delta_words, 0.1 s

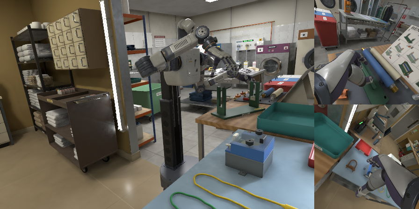R 318 120 938, 0 100 0, 74 0 -68, 96, tips 15 -12 123, 21 106 124, 4 106 125, -13 107 122, -28 104 102. L 859 325 1725, 43 62 -66, -85 2 -53, 25, tips 15 -19 124, 15 -75 125, 6 -43 74, -10 -40 66, -21 -39 59. Base. Camera 444, -2 26 97, 100 8 0

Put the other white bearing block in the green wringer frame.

R left 1t500500500 L left 10 down 22 away 39 tipnear 1 ccw 5 open 2t500501500i500499500m500500500r500500500l500500500 B500500500
